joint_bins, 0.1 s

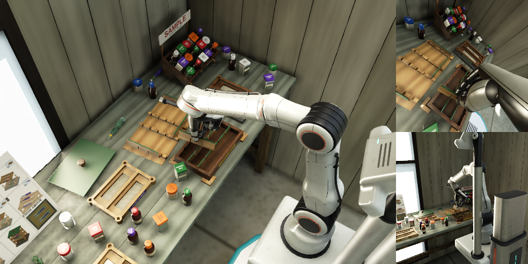R joints 2 6 109 -48 73 74, 561 -86 140, -1 21 -98, 12 -97 -21, 0, tips 21 58 176, 33 76 178, 10 78 177, -14 61 80, -31 59 73. Torso joints 447. Base. Camera 60 653 1288, 35 -52 -78, -83 -55 -1

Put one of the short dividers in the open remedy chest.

127 128 132 128 128 138 1 128 128 128 128 128 128 128 128 128 128 128 128 128 128 128 128 128 128 128
